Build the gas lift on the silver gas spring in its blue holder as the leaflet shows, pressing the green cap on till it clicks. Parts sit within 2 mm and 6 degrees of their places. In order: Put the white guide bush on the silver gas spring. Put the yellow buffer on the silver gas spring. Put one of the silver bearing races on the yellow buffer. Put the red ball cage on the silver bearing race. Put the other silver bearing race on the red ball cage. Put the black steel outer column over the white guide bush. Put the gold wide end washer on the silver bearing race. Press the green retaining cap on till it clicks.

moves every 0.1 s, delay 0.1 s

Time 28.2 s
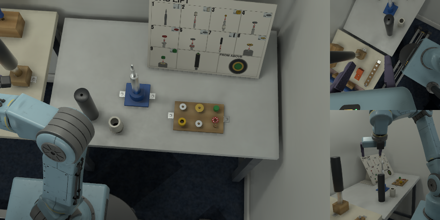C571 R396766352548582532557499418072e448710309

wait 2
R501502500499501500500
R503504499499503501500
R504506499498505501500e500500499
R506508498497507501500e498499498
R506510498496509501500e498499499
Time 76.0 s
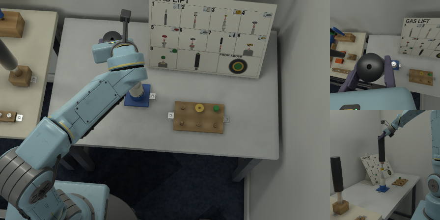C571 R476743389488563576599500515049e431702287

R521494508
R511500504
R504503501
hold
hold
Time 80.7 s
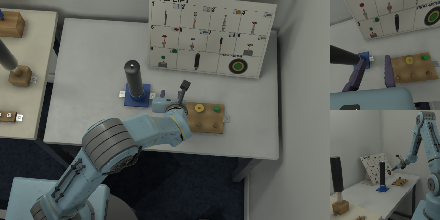C571 R517820373511561578599500486044e475722308

R536536495502509499500
R534533496501508499500
R530529496501507500500
R524522497500505500500
R517514498
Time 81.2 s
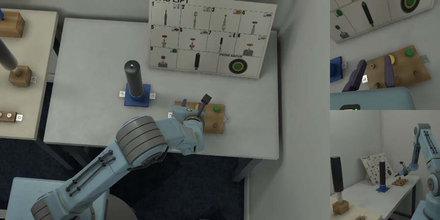C571 R534838370523559577596500471044e489736313

R510507499500501500500
R505504499
hold
hold
R500500500
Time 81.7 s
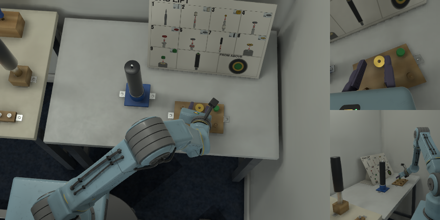C571 R538841369524559577595500470044e491739313

hold
R500501500
R500506502
R500511503501501499500
R500513504
R499512504
R498509503
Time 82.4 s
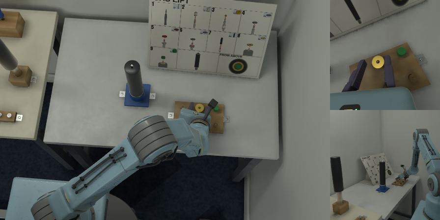C571 R538846371525559577595499469044e493743316

R498505502500500500460
R499502500500500500460
R499500500500500500460
R499500500500500500469
hold
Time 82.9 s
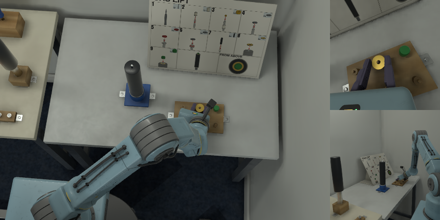C571 R537848371525559577595499469030e494744317

hold
hold
hold
hold
R500492500
R499483500
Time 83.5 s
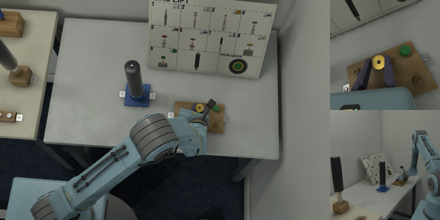C571 R537847371525559577595499469030e493743317

R495469501500498500500e487477487
R488460504500496500500e480470484
R478455506500493500500e474467485
R469456509500491500500e471468486
R466457510500490500500
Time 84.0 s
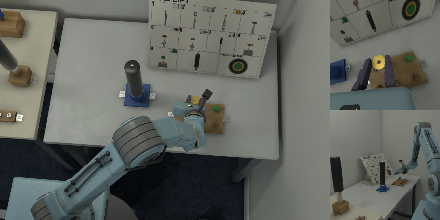C571 R528826374518558579598499478030e481728310

R465457510500489500500
R464457510500489500500
R465457510500489500500
R465457510500489501500
R464457510500489501500
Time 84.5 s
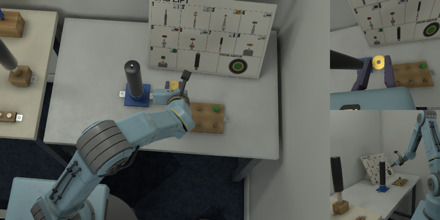C571 R510803379503558581600499497030e464714303

R462459511500489500500
R460463511500490500500
R457472512500493500500
R457483512500496500500
R463493510500497500500
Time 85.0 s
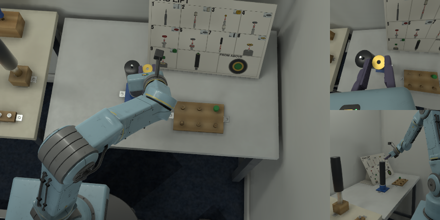C571 R488786386491558581599499512030e448707298

R474499507
R487503504
R495504502
hold
R500501500
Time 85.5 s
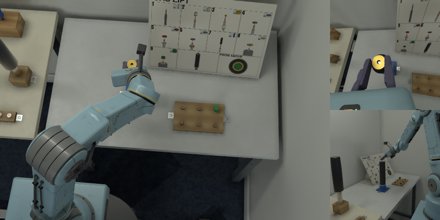C571 R481786388490558581599499513030e445706298

hold
hold
R500503500
R500506500500500501500
R500508500
R500508500500500500513
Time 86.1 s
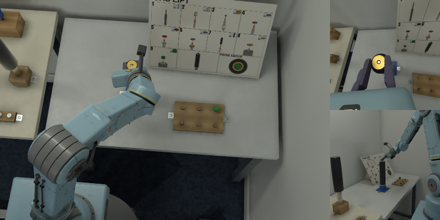C571 R480789388489558581599500513030e446707299

hold
hold
R500500500
hold
hold
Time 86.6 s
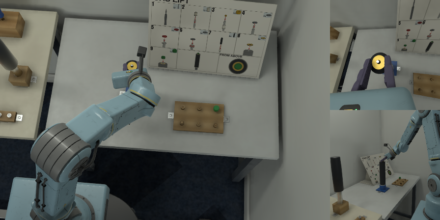C571 R480790388489558581599500513037e447707299

hold
hold
hold
hold
R503496495
R507493490500501500490
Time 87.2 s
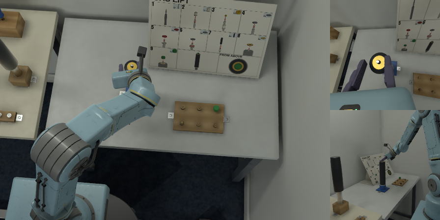C571 R481789388489558581599500513043e446707299

R513495486500502500500
R519501486500503500500
R530512488500506500500
R538522491500508500500e526509507
R544528493500510500500
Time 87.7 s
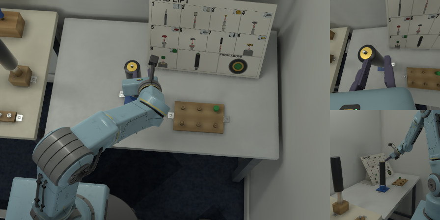C571 R494793381496558581600500505033e452708298

R545528492501511500500
R546529492501511500500
R546529492500510500500
R546528491500510500500
R546529491500511500500
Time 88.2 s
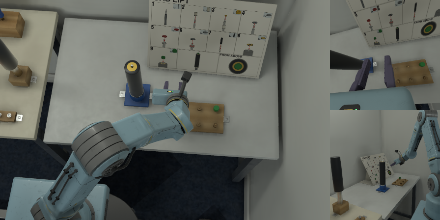C571 R518808376512558581599500486033e469717304

R546529492500511500500
R545529492500510500500e531524507
R543532492501509499500
R540535492501509499500
R535537494500507500500
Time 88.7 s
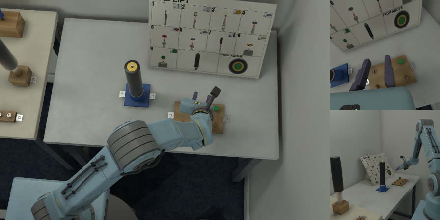C571 R542826371526557578595500468033e485731309

R529536495500505500500
R520530497500504500500
R512522498
R506513498
R503507499
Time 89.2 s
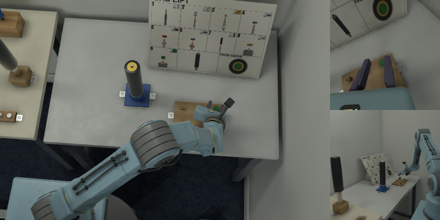C571 R552840369530558576593500463033e495742312

R501502500
hold
hold
R500504501
R500509502
R499511503
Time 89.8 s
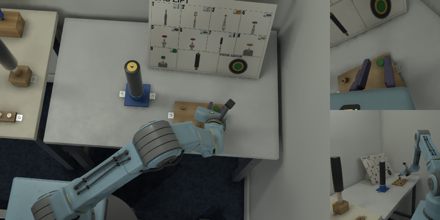C571 R552842369530557576593500463033e496744313

R498511502
R498508502
R499504501500501499467
R498501500
R498501500500500500500
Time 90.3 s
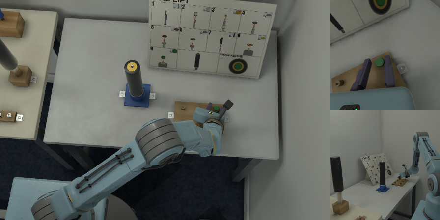C571 R551846370531557576593499462022e497746315

hold
hold
hold
hold
R500493500
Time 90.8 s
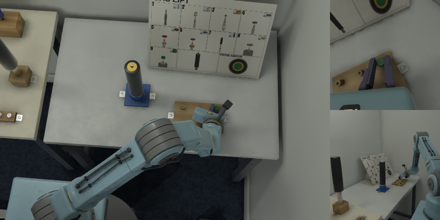C571 R551846370531557576593499463019e497746315

R499484501
R494471502500499500500e488479490
R486463503500497500500
R474461505500494500500
R463464509500491500500
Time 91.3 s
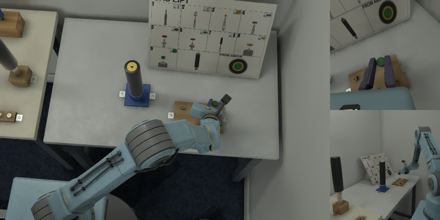C571 R543829372527557578595499468019e489735311

R458466511500490500500
R458466510500490501500
R458466510500490501500
R457466510500490500500
R456466510500490500500
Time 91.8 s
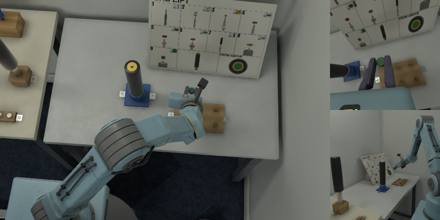C571 R520810378512557581599499486019e472720306

R458466510500490500500
R458466510500490500500
R458467509500490500500
R457466510500490500500
R458467510500490501500
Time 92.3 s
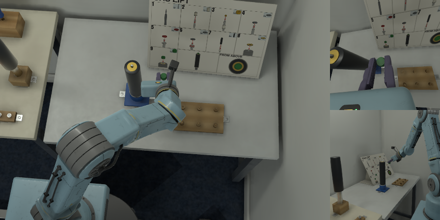C571 R497791384497557582600499504019e455710301

R457471510500491501500
R459477509500493500500
R466487508500496500500
R476497506500498500500
R487502503
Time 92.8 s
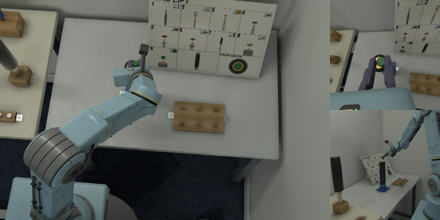C571 R479783388490557582599500513019e443705297

R496504501
hold
hold
R500500500
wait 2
R500501500
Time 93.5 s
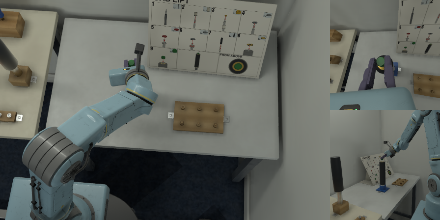C571 R479784388490557582599500513019e443706297

R499502499
R499504499500499500500
R500505500
R501506500
R500506500
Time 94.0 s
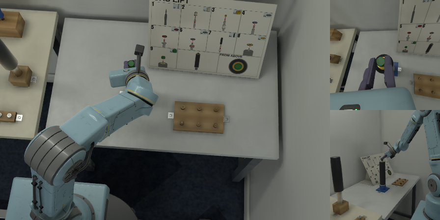C571 R479787388489557582599500514019e444706298

R500506500
R500505500
R500506500e506501500
R500507500
R500507500
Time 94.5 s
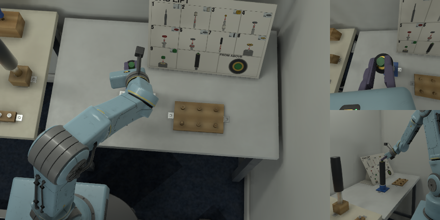C571 R479788388489556582599500514019e446706298

hold
R500504501
R500502500
R499499500
R499497500
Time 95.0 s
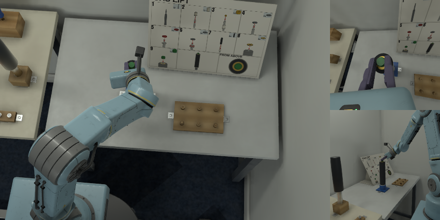C571 R479788388489556582599500514019e446706298

R500496500
hold
hold
hold
R500499500
R500501500501500500516
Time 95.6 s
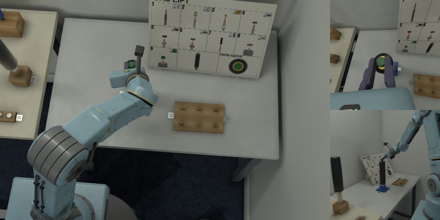C571 R479788388489557581599499514020e446706298

R500501499
hold
hold
R500501499
R502497495
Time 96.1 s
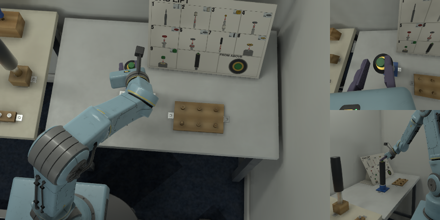C571 R479788388489556582599499514036e446706298

R505492488
R507483476
R507477467
R507474463
R508475464
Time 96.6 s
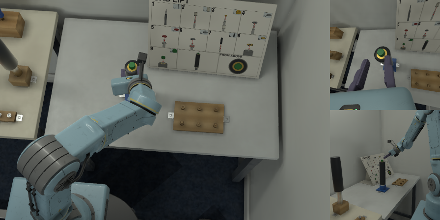C571 R482780377489556582599499514036e438703288

R506481473
R504488483
R502494492
hold
R500500500
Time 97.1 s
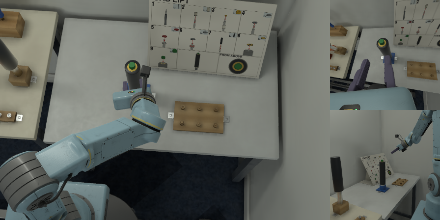C571 R484772366489556582599499514036e432702283

hold
hold
hold
hold
hold
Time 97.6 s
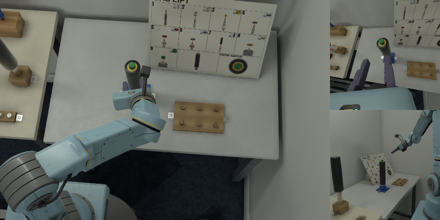C571 R484772366489556582599499514036e432702283

hold
hold
hold
hold
hold
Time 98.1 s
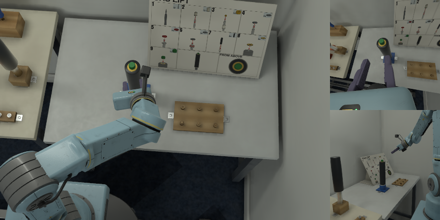C571 R484772366489556582599499514036e432702283

done
